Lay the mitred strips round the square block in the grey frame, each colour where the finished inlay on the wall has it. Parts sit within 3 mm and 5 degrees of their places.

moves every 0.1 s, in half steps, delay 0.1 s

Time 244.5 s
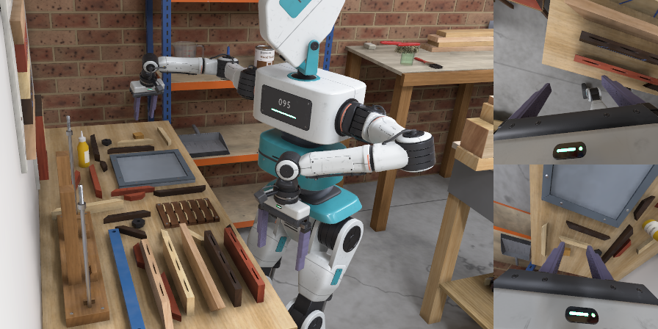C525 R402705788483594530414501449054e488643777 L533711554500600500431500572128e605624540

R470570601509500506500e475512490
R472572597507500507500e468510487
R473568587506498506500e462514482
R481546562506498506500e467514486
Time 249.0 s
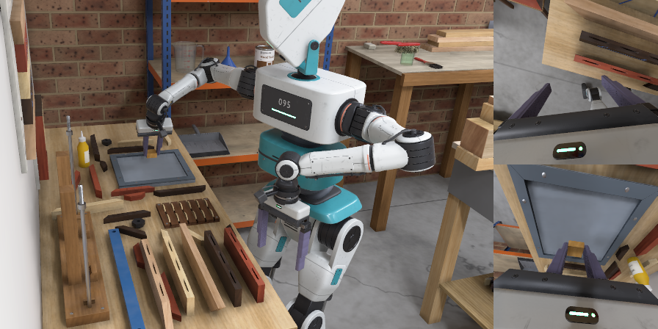C525 R418723740485590542406500467038e472644769 L533711554500600500431500572128e604624540

R499500498500502500500
R500500500
hold
hold
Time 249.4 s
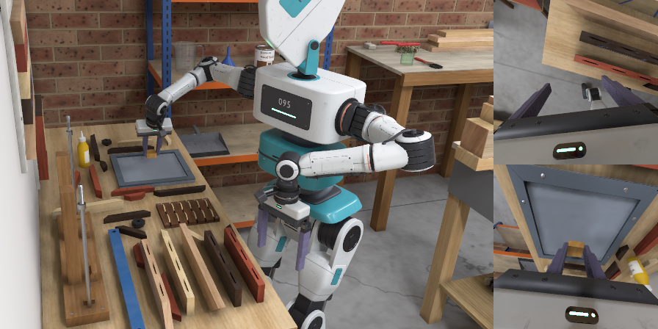C525 R418723740486590542405500467038e472643769 L533711554500600500431500572128e604623540

hold
R500518500500498500500
R500536500
R500544500500498500500
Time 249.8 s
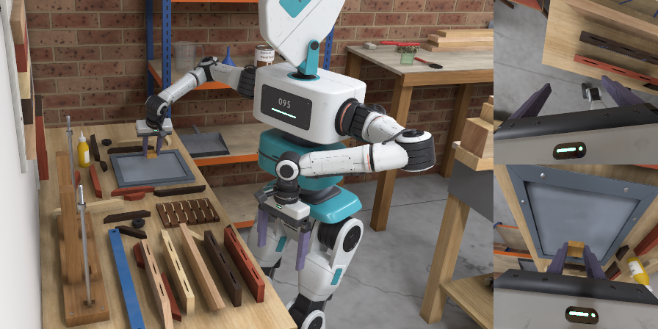C525 R418725740485590542406500467038e471643769 L533711554500600500431500572128e604623540

R499546498
R500538500e481488489
R500526500500500500516e485488491
R502516499e490490495
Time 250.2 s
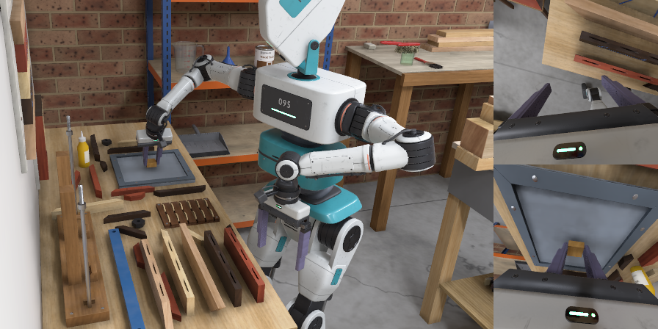C525 R418734740485590542406500466038e467641767 L533711554500600500431500572128e604624540

Re493490497
R500502500
hold
hold
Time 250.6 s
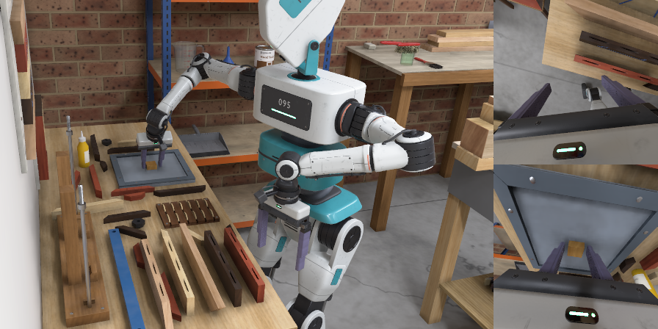C525 R418736740485590542406500466054e465639765 L533711554500600500431500572128e605624540

hold
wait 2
R500488500
R501472497
R508456490497500499500
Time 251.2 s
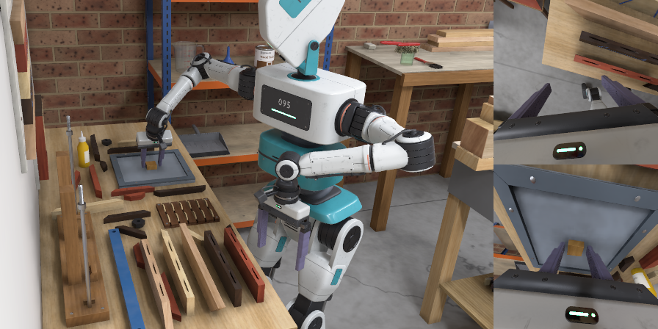C525 R418735740485590542406500466054e466639766 L533711554500600500431500572128e605624540

R516444477
R537444450496502498500
R555452424492502495480e491504494
R566472407490500495500e477504484
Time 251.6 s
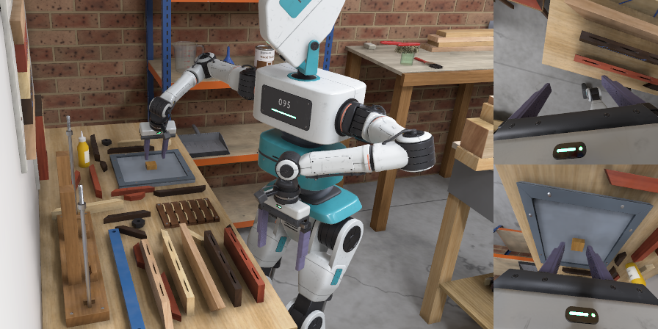C525 R424723731486591539406500467054e469639768 L533711554500600500431500572128e605624540

R571490404490502495500e461498473
R573500403490502495500e448492460
R573502400490502495500
R575502399488502496500
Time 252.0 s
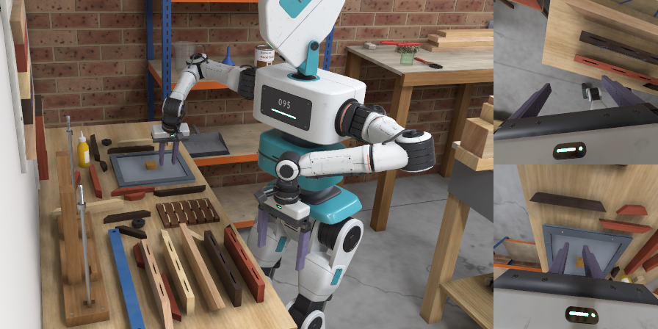C525 R439720710489594532405500467034e461639762 L533711554500600500431500572128e605624540

R573502400487502494500
R573502400487502494500e432488418
R573502400488502496500e437486403
R572500398488502496500e441486391
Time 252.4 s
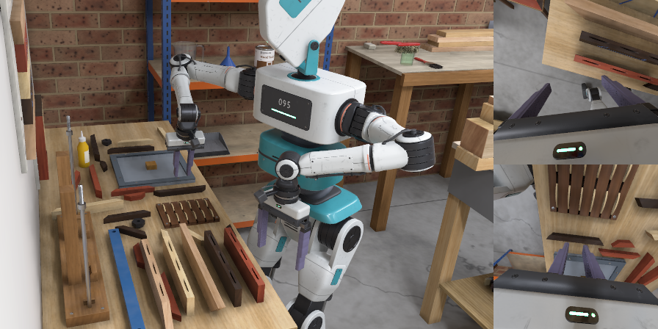C525 R455720688491597524405499468034e447637746 L533711554500600500431500572128e605624540

R572502398487502494500e451488384
R573502400487500494500
R573502400487502494500
R572502398487502494500
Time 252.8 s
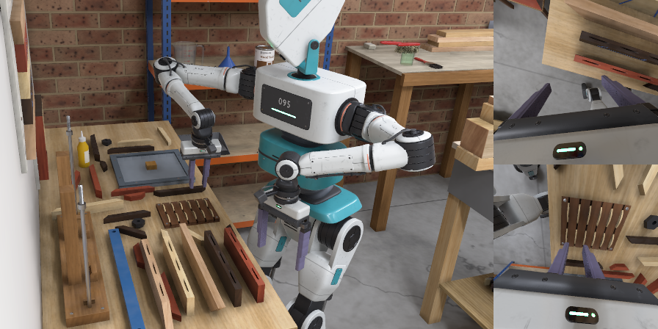C525 R473720664495599515405499470034e434635714 L533711554500600500431500572128e604623540

R574504397487502494500e496506376
R574508397487502494500
R572510398488502496500
R570512402488500496500
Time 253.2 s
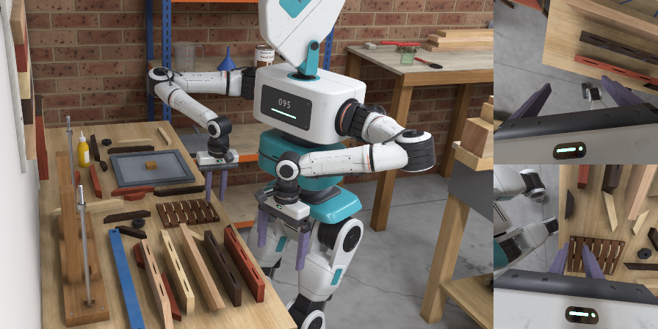C525 R487722645497600507404500471034e434636693 L533711554500600500431500572128e604624540

R564512411488500496500
R544508438491502497500
R525504465
R509502485496500498500
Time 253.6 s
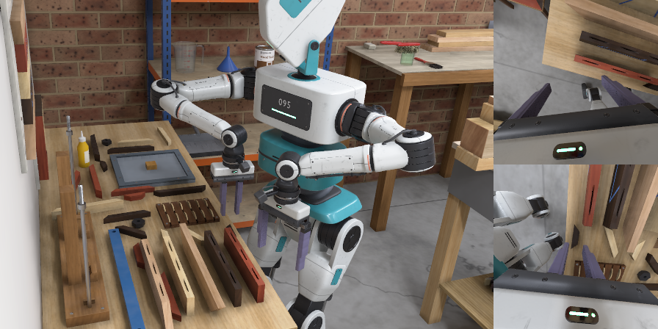C525 R499724628499600501404500471034e440641672 L533711554500600500431500572128e604624540

R502502496
hold
hold
R499518498
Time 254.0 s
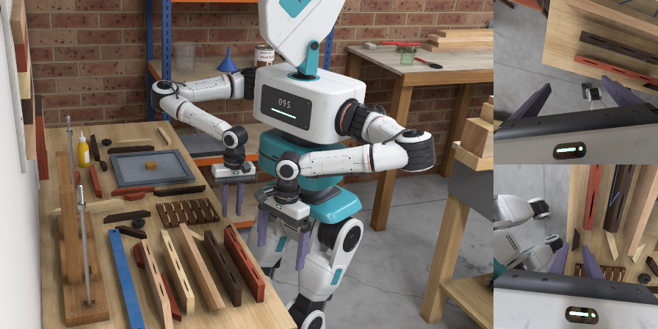C525 R499724628500600500404500471034e440641672 L533711554500600500431500572128e605624540

R499540498e504516495
R500554500
R502558499
R500550500
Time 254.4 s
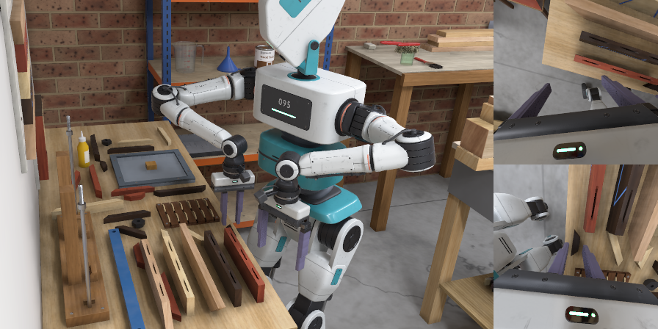C525 R499735628500600500404500471034e441647671 L533711554500600500431500572128e605624540

R500536500500500500466
R499520498
R500510500
hold
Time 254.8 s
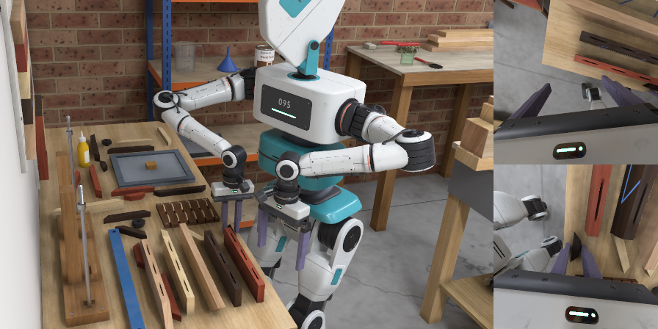C525 R499740628500600500404500471019e442650671 L533711554500600500431500572128e605624540

hold
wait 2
R500488500
R498474501
R491454508
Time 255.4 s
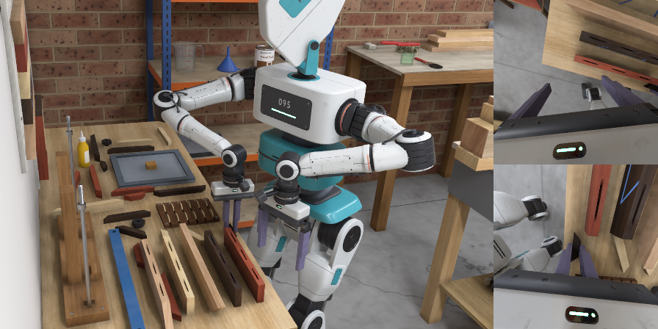C525 R499738628500600500404500471018e442650671 L533711554500600500431500572128e605624540

R478442521
R455436544
R432438568500498500500
R420456583e471458636
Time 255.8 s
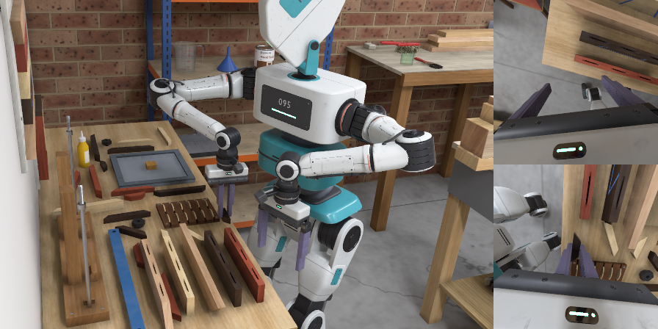C525 R492725635500600499404500471018e438642679 L533711554500600500431500572128e605624540

R417478589e484472648
R418492594503498501500e505484652
R420498597e522492655
R426500598e540502653
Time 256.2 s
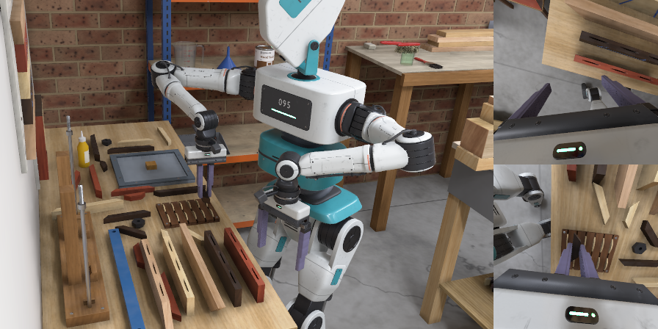C525 R474721654501600499405500470018e434635712 L533711554500600500431500572128e605624540

R427502600e557508651
R429502603501498502500e575510642
R433500606
R435500606
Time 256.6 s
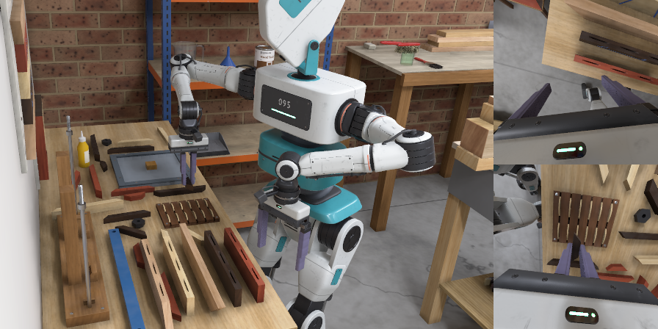C525 R457720679500600499405500469018e453637754 L533711554500600500431500572128e605624540

R438502607503498501500
R442502609e598518574
R444500612
R450502614
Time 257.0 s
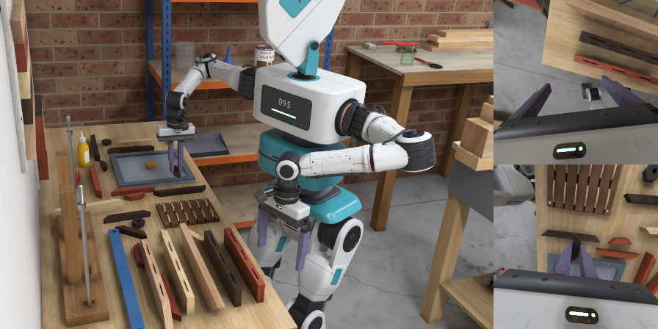C525 R445721700501600499405500468018e469640768 L533711554500600500431500572128e605624540

R454504616503498501500
R455508615e567506526
R458510615501498502500e557506518
R463510612e546504513
